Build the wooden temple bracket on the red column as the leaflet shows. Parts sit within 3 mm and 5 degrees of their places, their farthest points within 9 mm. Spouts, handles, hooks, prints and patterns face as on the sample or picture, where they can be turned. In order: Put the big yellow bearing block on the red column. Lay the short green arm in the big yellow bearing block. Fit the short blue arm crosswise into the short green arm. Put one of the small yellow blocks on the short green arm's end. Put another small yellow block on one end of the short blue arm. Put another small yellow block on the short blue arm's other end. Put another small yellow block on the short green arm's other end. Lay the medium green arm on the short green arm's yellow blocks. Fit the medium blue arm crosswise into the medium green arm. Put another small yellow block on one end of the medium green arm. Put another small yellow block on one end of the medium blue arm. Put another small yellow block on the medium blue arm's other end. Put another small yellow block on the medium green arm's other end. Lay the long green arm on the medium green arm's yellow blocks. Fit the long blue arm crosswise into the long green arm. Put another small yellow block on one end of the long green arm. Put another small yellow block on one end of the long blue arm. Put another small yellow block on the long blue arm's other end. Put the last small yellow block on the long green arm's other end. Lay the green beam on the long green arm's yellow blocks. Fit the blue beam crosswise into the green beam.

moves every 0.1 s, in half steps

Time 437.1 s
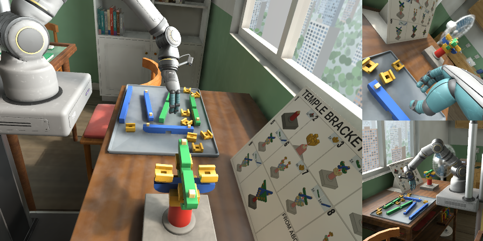C531 R507595434500600499514499401027t513520604i520559605m505559605e442497450

R494554515500518500500
R498530503
hold
hold
hold
hold
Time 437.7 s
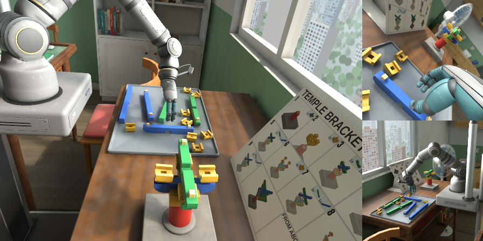C531 R506602436500600499506499400027t513520604i520559605m505559605e446502453

hold
hold
R501498498
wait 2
R499518497503498499500
R498536499
R497550498
R498550499t500503500i500497500m500497500
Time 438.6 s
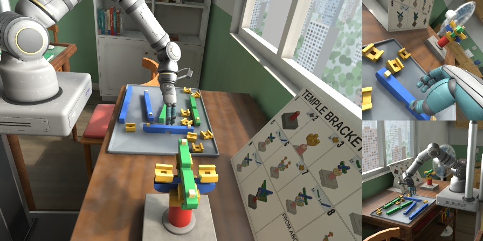C531 R506606436500600500507500400027t513520604i520559605m505559605e447504454

R499540497t500505500i500495500m500495500
R501528498t500505500m500495500
Rt500504500i500495500m500495500
Rt500504500i500495500m500495500
Rt500499500i500495500m500497500
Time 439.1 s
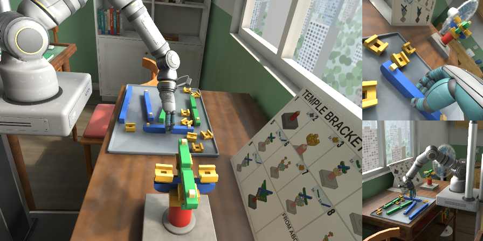C531 R506613436500600500507500400016t513525605i521553605m505553606e449508456

Rt500504499i499498499m500498499
Rt501515495i498495498m500494497
R501498498t502524491i498491496m499490495
R500480496t503526490i498489496m499489495
R501458487i498488496m499488494
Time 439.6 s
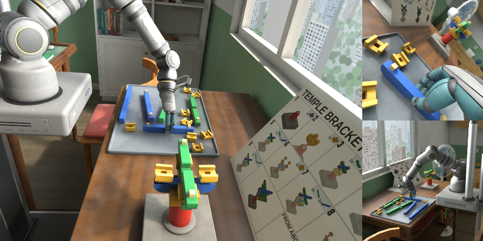C531 R506613436500600500507500400013t513526604i520552605m505552605e449507455

R503438463
R507428437
R509424410
R510424399502498501500
R510424392
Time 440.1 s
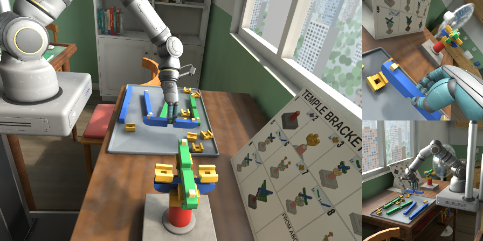C531 R507598423500600501508501400013t513527604i519552605m505551605e445497447

R511426390
R512430389501500503500
R510430388
R510432388
R510432388
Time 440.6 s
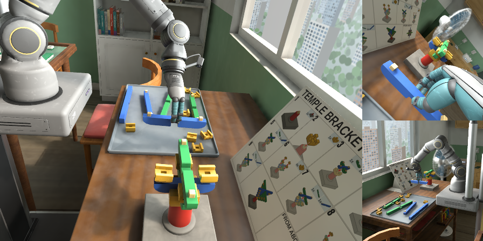C531 R510582399499600502508502400013t513527604i519552605m505551605e442490435

R512432389500500500500
R512432389
R512432389
R510434388
R511436386
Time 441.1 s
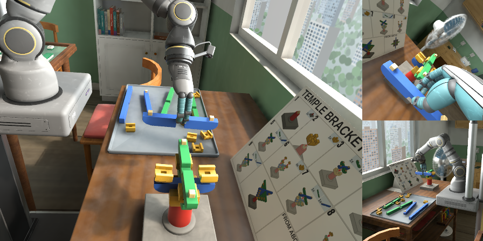C531 R512568376499600502508502400013t513527604i519552605m505551605e442487426

R511440383
R512450382
R513464380t502524490
R512494389
R511524402
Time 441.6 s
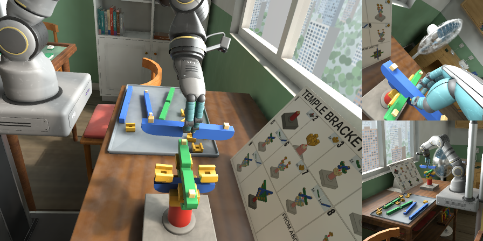C531 R515558350499600502508502400013t513527604i519552605m505551605e447490416

R507546432
R503552463
R501536487
hold
R500504500
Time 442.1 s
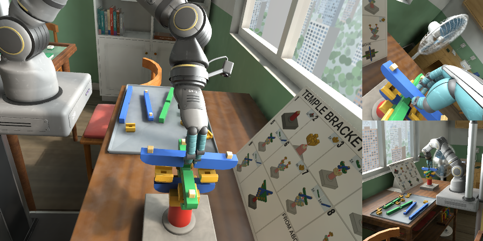C531 R516567341499600502508502400013t513527604i519552605m505551605e453495412

hold
hold
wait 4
R498500503499496497500
R495502504499494495500
R495504504
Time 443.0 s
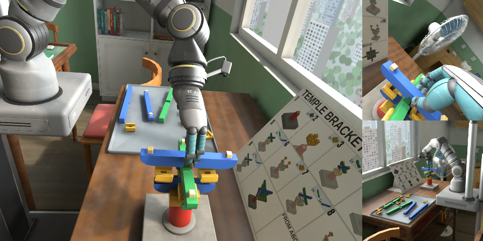C531 R516567342500600501510501400013t513527604i519552605m505551605e452494413

R497508501500498496500
R500508500
R500510500
R500510500
R500512500t501524490m499489495
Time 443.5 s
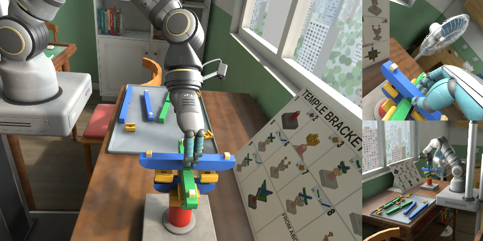C531 R515569342502600502511501401013t513527604i519552605m505551605e452494413

R500514500
R500516500
R500518500
R500518500
hold
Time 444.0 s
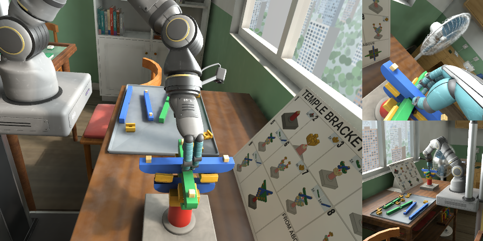C531 R515571342502600502511501401012t512527604i519552605m505552605e452494413

R500510500
hold
hold
R502500501492504505500
R503494502488506509500
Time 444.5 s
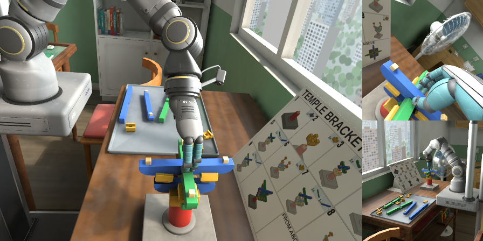C531 R515572342502600501510501401012t512527604i519552605m505552605e453495413

R503490502488506509500
hold
hold
R501496498
hold
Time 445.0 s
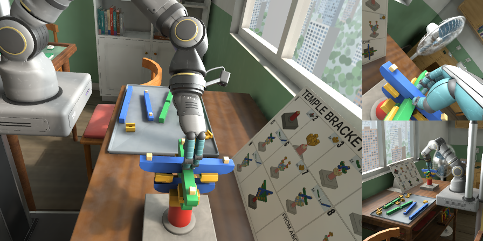C531 R516571342498600496508496400012t511527604i519552605m505552605e455496416

hold
hold
R498498499502504497500
R498500499503506495500
R498502499503506495500
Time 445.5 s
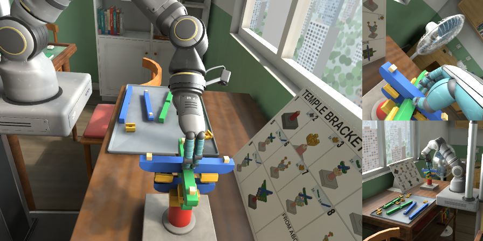C531 R516570342499600496506496400012t511527604i519552605m505552605e454496415

R501506498
R501508498
R501510498t504523491m500487494
hold
R500504500
hold
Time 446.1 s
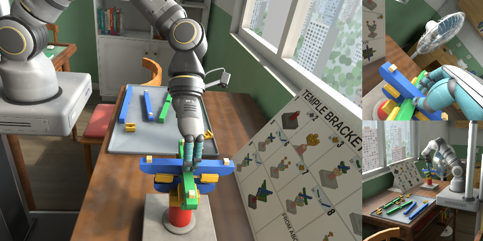C531 R516572342501600497505497400012t511527604i519552605m505552605e455496415

hold
R500500500
R500498500t503517494i499491497m499490496
Rt501506498i500497499m500496499
Rt500499500i500501500m500501500
Rt500499500i500501500m500501500
Rt500499500i500502500m500502500
Rt500498500i500502500m500502500
Rt500496500i499504500m500504500
hold
